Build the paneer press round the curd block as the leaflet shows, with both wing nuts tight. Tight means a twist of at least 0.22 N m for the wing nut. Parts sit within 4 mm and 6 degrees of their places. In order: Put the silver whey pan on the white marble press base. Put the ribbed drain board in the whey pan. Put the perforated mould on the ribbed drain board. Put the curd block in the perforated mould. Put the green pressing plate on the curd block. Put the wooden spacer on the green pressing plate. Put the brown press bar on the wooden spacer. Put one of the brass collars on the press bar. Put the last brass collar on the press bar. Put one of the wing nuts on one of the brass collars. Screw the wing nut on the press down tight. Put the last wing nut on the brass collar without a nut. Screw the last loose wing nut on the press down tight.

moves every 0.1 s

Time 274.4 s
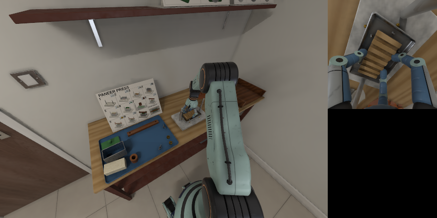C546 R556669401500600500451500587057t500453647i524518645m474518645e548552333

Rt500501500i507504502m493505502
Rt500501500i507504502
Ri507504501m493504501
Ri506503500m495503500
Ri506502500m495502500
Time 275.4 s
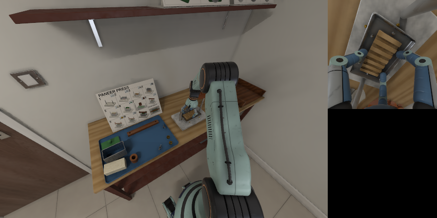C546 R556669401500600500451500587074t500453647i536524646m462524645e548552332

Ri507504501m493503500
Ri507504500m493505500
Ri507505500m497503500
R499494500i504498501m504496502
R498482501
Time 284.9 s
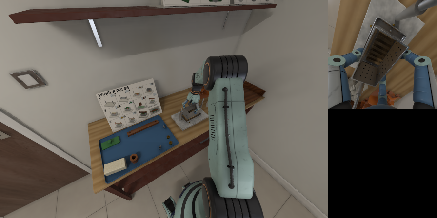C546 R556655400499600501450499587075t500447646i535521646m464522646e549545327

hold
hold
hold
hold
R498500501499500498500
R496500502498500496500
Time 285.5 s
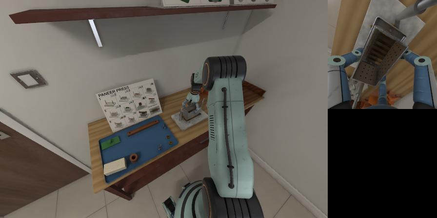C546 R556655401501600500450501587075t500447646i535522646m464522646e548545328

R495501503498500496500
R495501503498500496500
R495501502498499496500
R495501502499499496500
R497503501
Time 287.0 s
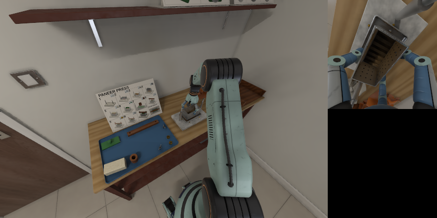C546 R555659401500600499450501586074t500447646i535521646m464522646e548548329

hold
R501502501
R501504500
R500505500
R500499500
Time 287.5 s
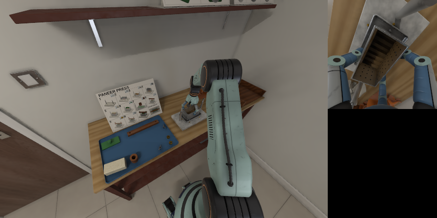C546 R556661402500600499450501587074t500447646i535521646m465521645e548549330

hold
hold
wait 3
R500498499
R500497499
R500497500
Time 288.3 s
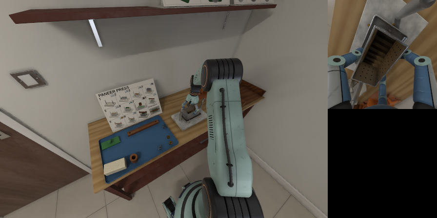C546 R556659401500600500450500587074t500447646i535521646m465521645e548548330

hold
hold
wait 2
Ri496486498m503486499
R500500500499501500500
R500501500
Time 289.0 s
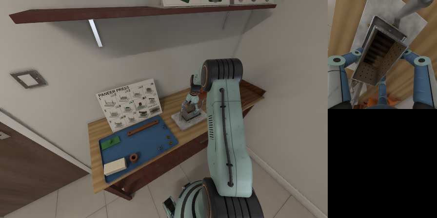C546 R556659402500600499451501587075t500447646i535521646m464521646e548548330

R500503500
R500504500
R500505500
R500504500
hold
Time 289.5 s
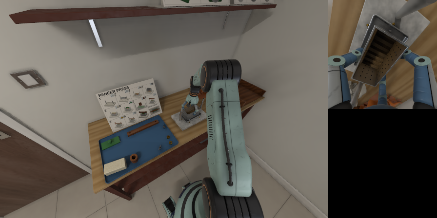C546 R556661402500600499451501587075t500447646i535521646m464521646e548549331

R500499500
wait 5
R500500500t500513499i497492499m502492499
Rt500502500i500499500m500499500
Rt500498500i502501500m498501500
Rt500497500i504502500m496502500
Rt500493500i511505500m489505500
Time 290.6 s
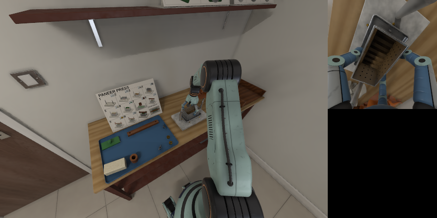C546 R556661402500600499451501587079t500444646i537523646m463523646e548549331

Rt500491500i516508500m484508500
Rt500495500i511506500m489506500
Rt500502500i506503500m495503500
Rt500505500i501500500m499500500
hold
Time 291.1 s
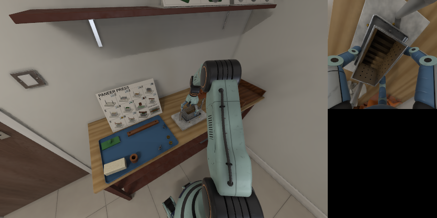C546 R556661402500600499451501587101t500440647i550529646m450529647e548549331

Rt500502500
Rt500501500
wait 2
R500488499
R500474499
R500459499
R498450498501500501500
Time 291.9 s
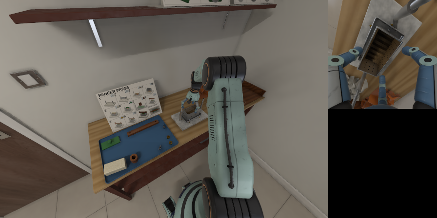C546 R556650401500600499451501587100t500442646i550529646m450529647e548544327

R489449491504501501500
R478454481507501502500
R465474470511501503500
R456495463514502504500
R453505461515502504500
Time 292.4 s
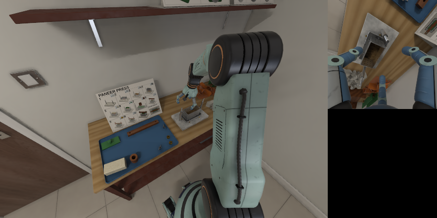C546 R541632390496599516453484587100t500442646i550529646m450529647e542526305

R453508460514502504500
R453509460512501505500
R453508461509501505500
R453507462505501505500
R453507462503501506500
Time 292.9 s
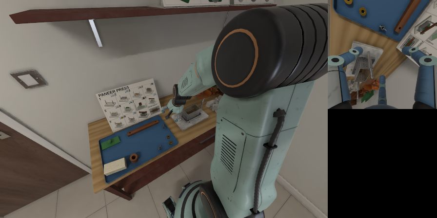C546 R515636369489592536458462583100t500442646i550529646m450529647e537517286

R452508462500501506500
R452507462497500505500
R452506463496500505500
R451507462495500505500
R451509462494501504500
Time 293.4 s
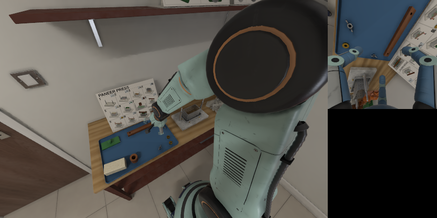C546 R488640348480592534463461585100t500442646i550529646m450529647e532516280

R452511463493501502500
R452512464493501500500
R452514464492501498500
R452516464491501496500
R452517464490501494500
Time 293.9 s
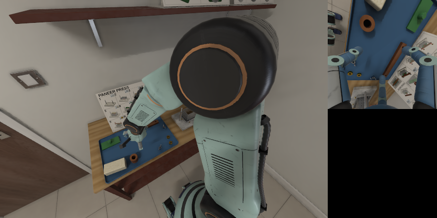C546 R462647327483596522465473590100t500442646i550529646m450529647e520520282

R451518464490501493500
R452518466490501493500
R455518467490502493500
R459517470491502494500
R466513475493501495500
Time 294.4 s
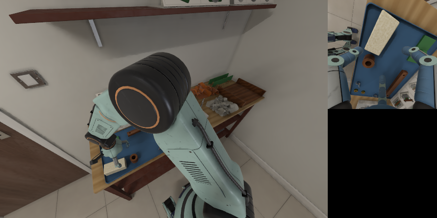C546 R438657308496600505466494594100t500442646i550529646m450529647e497532284

R477509483495500497500
R488505492
R497501498499500500500
hold
R500500501
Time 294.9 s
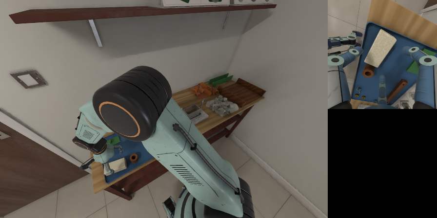C546 R431659303499600501466499594100t500442646i550529646m450529647e492536284

hold
hold
hold
R500505500t500505500i495497500m504497500
R500510500
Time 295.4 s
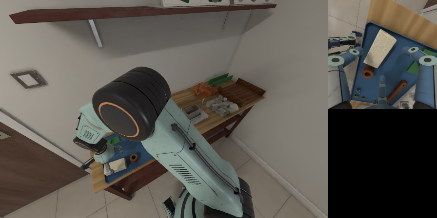C546 R431661303499600501466499594096t500444646i548528646m451528647e491536284

R500513501i495497500m504498500
R499513501t500502500i497498500m504498500
R499514500
R500515500t500497500m501500500
R500515500t500503500i494497500m506496500
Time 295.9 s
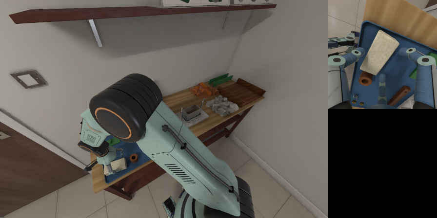C546 R431668303499600500466499594088t500446647i544525646m456526647e488540286

R500511500t500501500i499500500m501500500
R500506500t500505500i495497500m505497500
Rt500501500i502501500m498501500
hold
hold
Rt500506500i494497500m506497500
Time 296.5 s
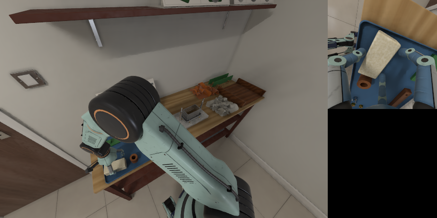C546 R431671303499600501466499594084t500450647i543525646m457525647e486542286

Rt500512500i490494500m510494500
Rt500512500i490494500m510494500
Rt500498500i490494500m510494500
Ri502500500m510493500
Rm511493500
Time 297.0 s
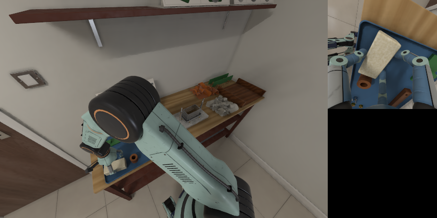C546 R431671303499600501466499594067t500452647i534520647m469519647e486542286

Rt500508499i499498499m499499499
Rt500514498i491495498m501498498
Rt500517497i486492497m503496497
Rt500513498i490492497m506494497
Rt500511499i492491498m506493498
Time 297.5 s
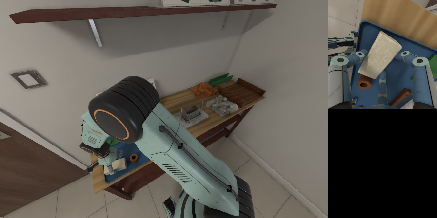C546 R431671303499600501466499594063t500456646i531521646m470519646e486542286

R500498500t500510499i495490498
R500489500m505493498
R503479501
R513469507
R525465515t500511498i495490498m503493498
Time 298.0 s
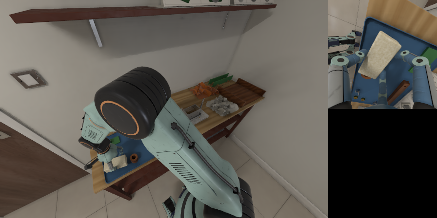C546 R435660305499600501466499594062t500455647i532520646m470519646e492537285

R537472523499499500500
R547483528499498500500
R552488531
R552489531500498499500i496490498m502493499
R551489530
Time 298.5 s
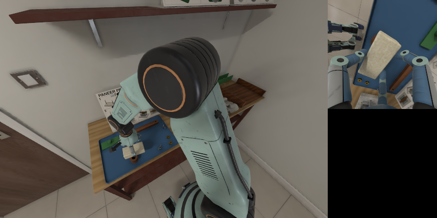C546 R461652321498600500463499593063t500454647i532519646m470518646e510526288

R552488531501498499500
R552488531i496491498m501493499
R551489531500499499500
R552489531500498499500
R551489531500498499500
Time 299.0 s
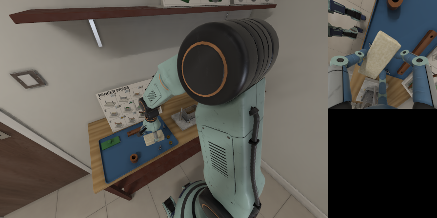C546 R489646338498600500460499592063t500454647i532518646m470518646e525521288

R552488532500498498500
R552489532
R552489532501499499500
R551488532501498499500
R552488532
